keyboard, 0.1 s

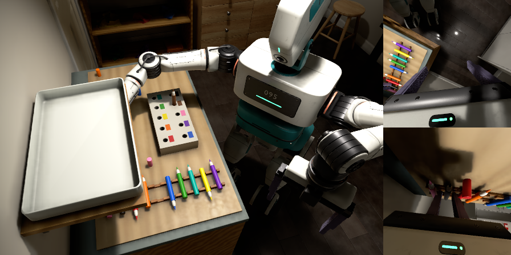R -248 896 424, 21 62 -76, 96 0 26, 31. L 262 649 269, 0 100 0, 79 0 -61, 128. Base. Camera 929, 0 77 64, 100 0 0

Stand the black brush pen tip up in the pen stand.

R> f1
